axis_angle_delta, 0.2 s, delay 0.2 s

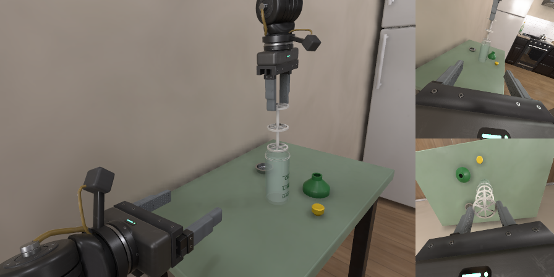R 464 -351 273, 0 0 -100, 14 99 0, 51. L 482 -7 190, -3 -99 -17, -100 3 0, 92. Camera 247 248 432, 55 -76 -36, -83 -56 -9

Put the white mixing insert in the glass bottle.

right position: 0.0 -0.1 -3.0; rotation: 0.50 -0.21 -0.84 0.1; gripper: 4.1
left position: 0.0 0.0 0.0
